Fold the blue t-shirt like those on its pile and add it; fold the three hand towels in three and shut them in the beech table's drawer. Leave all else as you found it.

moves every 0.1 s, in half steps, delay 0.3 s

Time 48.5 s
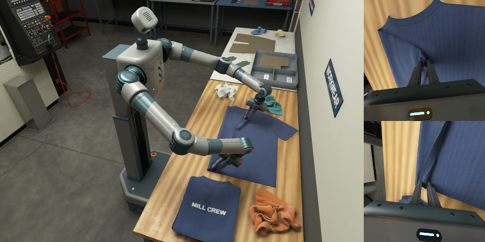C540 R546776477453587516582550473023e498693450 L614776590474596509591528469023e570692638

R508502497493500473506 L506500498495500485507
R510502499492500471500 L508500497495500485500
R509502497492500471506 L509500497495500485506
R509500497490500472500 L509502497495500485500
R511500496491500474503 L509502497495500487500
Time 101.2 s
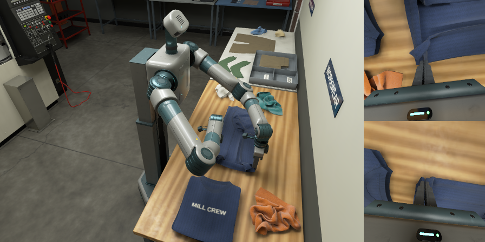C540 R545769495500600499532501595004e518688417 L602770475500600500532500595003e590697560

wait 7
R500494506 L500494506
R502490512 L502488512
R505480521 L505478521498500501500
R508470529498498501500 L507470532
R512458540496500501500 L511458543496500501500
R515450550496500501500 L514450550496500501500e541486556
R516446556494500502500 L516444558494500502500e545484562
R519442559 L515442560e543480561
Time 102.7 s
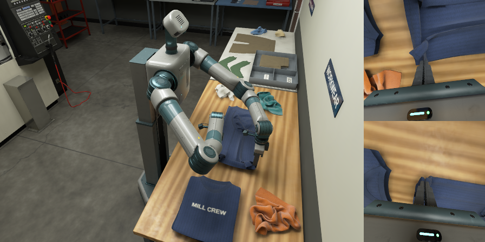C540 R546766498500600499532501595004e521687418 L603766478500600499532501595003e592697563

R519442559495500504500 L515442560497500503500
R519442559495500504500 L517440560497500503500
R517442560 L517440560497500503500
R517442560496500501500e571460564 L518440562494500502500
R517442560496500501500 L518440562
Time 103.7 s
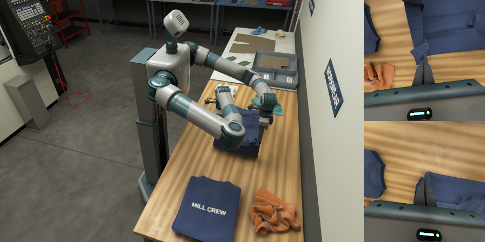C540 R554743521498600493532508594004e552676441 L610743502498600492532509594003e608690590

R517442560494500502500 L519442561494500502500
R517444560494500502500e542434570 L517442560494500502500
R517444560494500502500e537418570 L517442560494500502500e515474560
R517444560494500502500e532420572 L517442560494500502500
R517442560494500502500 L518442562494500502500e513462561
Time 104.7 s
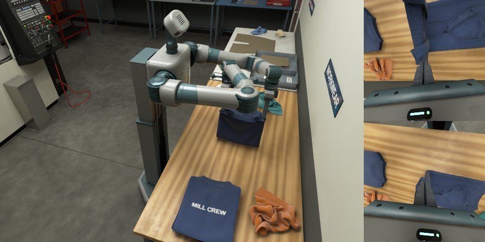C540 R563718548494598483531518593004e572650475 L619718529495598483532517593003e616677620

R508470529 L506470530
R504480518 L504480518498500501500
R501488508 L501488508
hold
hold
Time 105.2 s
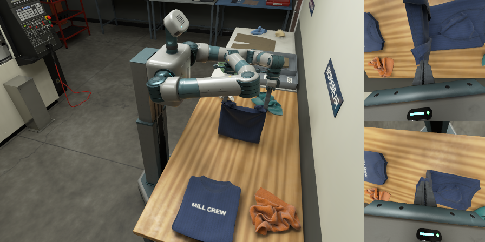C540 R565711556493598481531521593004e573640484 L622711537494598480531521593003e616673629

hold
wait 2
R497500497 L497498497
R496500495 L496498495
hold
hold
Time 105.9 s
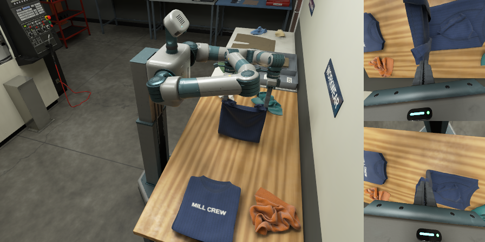C540 R566710557493598481531520593004e573639485 L622710538493598480531521593003e616673630

hold
R496498499
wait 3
R497498497 L497498497
R499498496
R498498494 L498498494 B499501500
R499498492 L499498492 B498503500
R499498492 L500498489 B497504500
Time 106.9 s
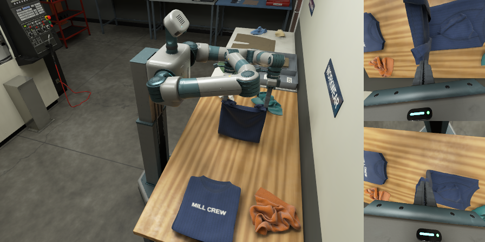C540 R566710556493598481531520593004e573639485 L622710537493598480531521593003e616673629

R500498489 L500498489 B496504500
R502498487 L502498487 B496504500
R504498482 L502498482 B495505500
R505498479 L503498480 B495506500
R505498479 L505498479 B494507500
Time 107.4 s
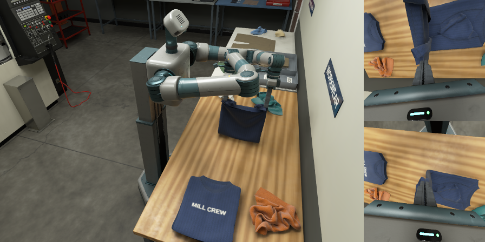C540 R565710557493598481531520593004e572639485 L622710537493598480531521593003e616673629

R505498477 L505496479 B494508500
R507498476 L507496476 B493508500
R506498475 L508496474 B493509500
R507498472 L506498470 B492509500
R508498469 L508498468 B491510500
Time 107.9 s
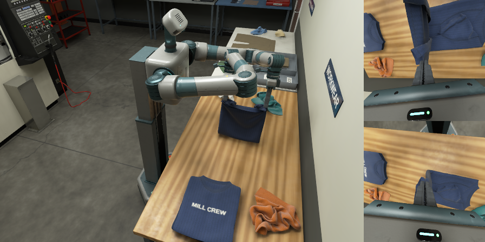C540 R565710556493598481531520593004e569639485 L622710537493598480531521593003e614672630

R510498467 L508498469 B491510500
R507498466 L510498467 B491511500
R509498465 L510498467 B490512500
R511498464 L511500464 B490512500
R511498464 L511498464 B490512500
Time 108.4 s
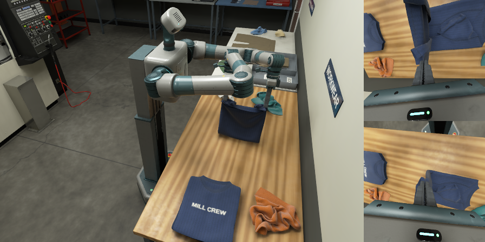C540 R565710557493598481531520593004e565640485 L622710537493598480531521593003e612671630

R512498462 L512498462 B489513500
R511500460 L513498459 B489513500
R511498460 L511496460 B489513500
R511498460 L511496460 B489513500
R513498459 L513498459 B488514500
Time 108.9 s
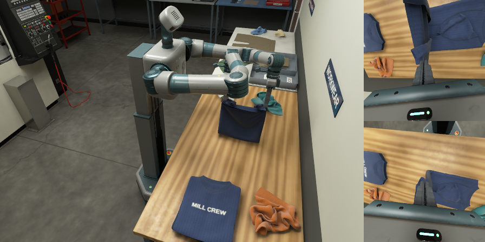C540 R565710557493598481531520593004e560641486 L622710538493598480531521593003e609670630

R513498459 L513498459 B488514500
R513498459 L513498459 B488514500
R513498459 L511498460 B488514500
R513498459 L513498459 B488514500
R513498459 L513498459 B488514500
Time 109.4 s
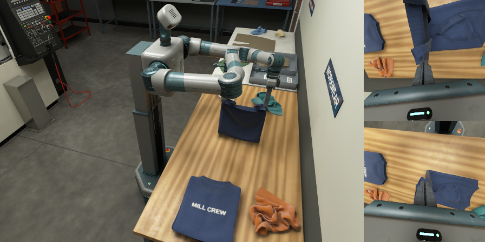C540 R565710557493598481531520593004e553642487 L622710538493598480531521593003e604669629

R513498459 L513496459 B489514500
R513498459e482500472 L511496460 B489513500
R514498461 L514498461 B489513500
R512498462 L512500462 B489513500
R510498463 L510498463 B489513500
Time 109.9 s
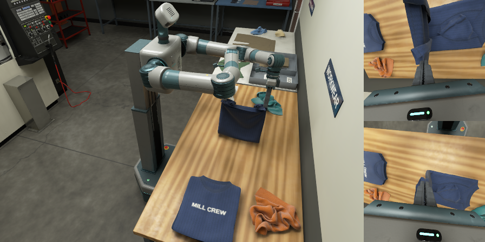C540 R565710557493598481531520593004e546643488 L621710538493598481531521593003e599667629

R511498464 L511498464 B489513500
R511498464 L511496466 B489512500
R511498466 L511496466 B490512500
R511498466 L512498468 B491511500
R510498469 L510498467 B491511500
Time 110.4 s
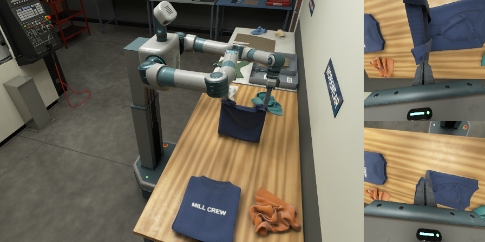C540 R565710557493598481531520593004e539643491 L621710537493598480531521593003e593664627

R511498471 L511500471 B491510500
R510498473 L508498474 B492510500
R508498474 L507496476 B493509500
R508498476 L507496478 B493508500
R507498478 L507498478 B493508500
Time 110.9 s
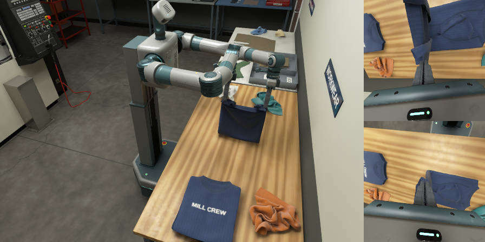C540 R565710556493598481531520593004e532643493 L621710537493598480531521593003e585661624

R506498481 L505498479 B494507500
R505498483 L505498483 B494507500
R505498485 L504496486 B495506500
R504498486 L502498489 B496505500
R503496490 L502496493 B497504500
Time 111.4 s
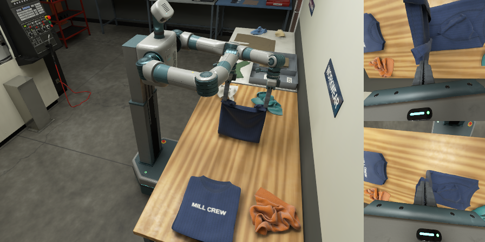C540 R565710556493598481531520593004e528644495 L621710537493598480531521593003e578657620

R503498490 L500500494 B497503500
R502498493 L497498497e445474441 B497503500
Le454480453
hold
hold
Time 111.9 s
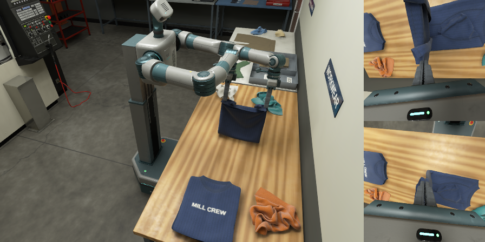C540 R565710556493598481531520593004e525644497 L622710536493598480531521593003e570653613

R501498502
hold
hold
hold
hold
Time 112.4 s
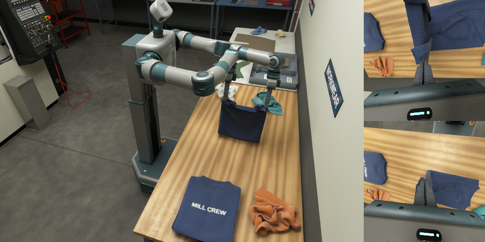C540 R565710556493598481531520593004e525644497 L622710536493598480531521593003e563650607

hold
hold
hold
hold
R500502506e504496505 L494500513e528518526
R502504512e506488511 L495504517e550532552
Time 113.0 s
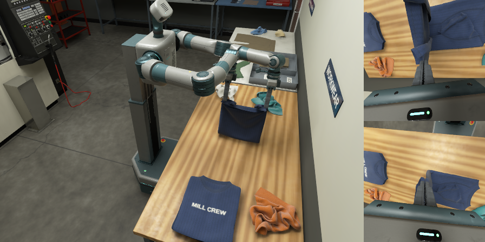C540 R565710556493598481531520593004e525644497 L622710536493598480531521593003e563650607

R505512521e513482519 L499512528498500501500
R509518531498500501500e523492528 L503518539496500501500
R513526542e528502532 L507528549
R515532548498500501500 L509534554494500502500
R517538553497500499500 L511538555
R517542555 L514540559494500502500
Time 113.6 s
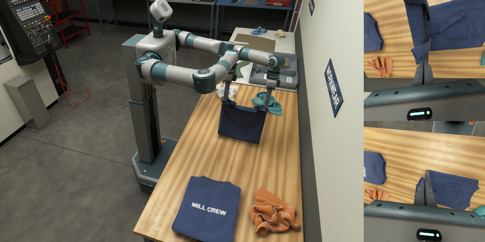C540 R566712558493598481531520593004e526642499 L623712539494598480531521593003e573656618

R520542557497500499500 L514540559
R520544557498500501500 L514542559496500501500
R518542557496500501500 L514542559497500503500
R517544555 L516542556496500501500
R517544555 L516542556494500502500
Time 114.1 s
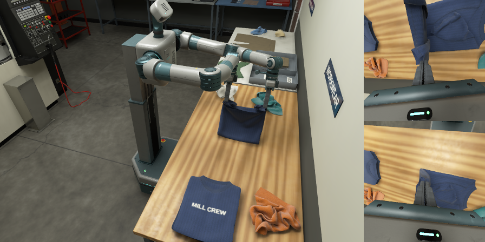C540 R570720568493598479531522592004e534646509 L626720550493597477531524592003e583667636

R517544555497500499500 L516544556
R517544555 L516544556496500501500
R519546553497500499500 L515544554496500501500
R518546551 L517544553496500501500
R516546552498500501500 L516546552496500501500
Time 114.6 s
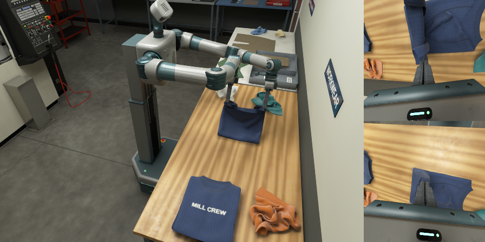C540 R574730580492597477531524592004e542652520 L630730561492596474531527591003e588676649

R516546552 L516546552496500501500
R516546552497498499500 L514546552496500501500
R516548552497500499500 L516548552496500501500
R516548552 L515548550496500501500
R515550550 L515550550496500501500
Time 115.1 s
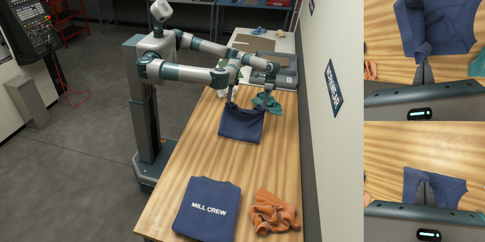C540 R578740591491597475531526591004e548659533 L634740572491596472530530591003e589683660

R517548549 L515548550496500501500
R515550548498498501500 L513550548496500501500
R517550547 L513548548496500501500
R515550548 L513550548496500501500
R515548550497500499500 L515548548
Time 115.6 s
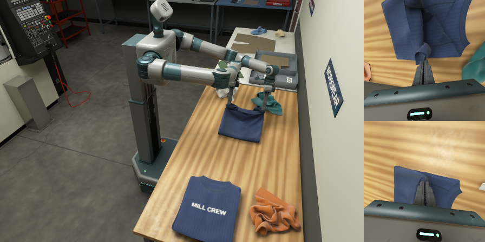C540 R582751602491596474531527591004e551666545 L638750583490595469530533590003e589690669

R515548550e499548564 L515550548496500499500
R515550548 L513550548
R516548545497500499500 L513548548
R514546546 L512546547498500501500
R512540540 L510540541
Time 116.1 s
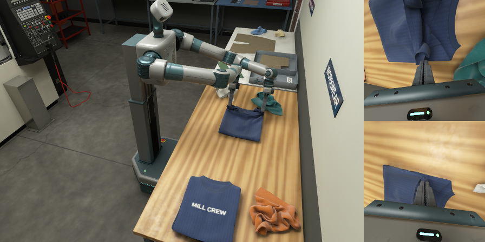C540 R586761612490596472530529591004e553674559 L641761593489594467530535589003e587696676

R510534535 L508534533498500501500
R506524523 L506524523
R503514516500500500500 L503514516
hold
R499502503
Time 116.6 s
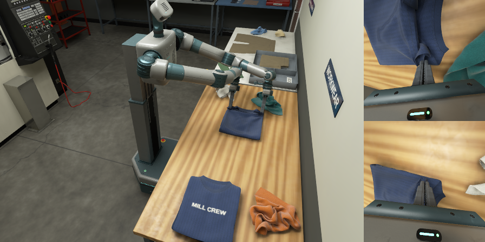C540 R590771622490595471530531590004e552682572 L644771603488593465530537588003e586701680

hold
hold
hold
R497498499502500499510 L496498499500500500510
R497496499502500499506 L498498501502500499508
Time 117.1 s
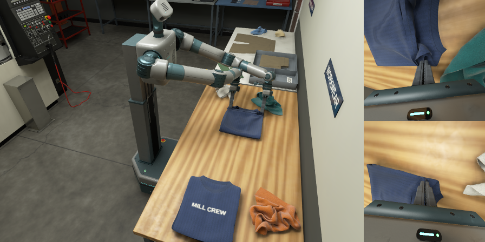C540 R590773624490595471530531590004e551683576 L645773605488593465530537588003e586701681

R498496501505500496500 L498496501506498498500
R498494501507500495506 L500494500509498497506
R498494501511500496500 L499492498513500495500e507482478
R497494499511500496506 L499492498515500495507e508478476
R497494499513500495500 L499494498517500494500
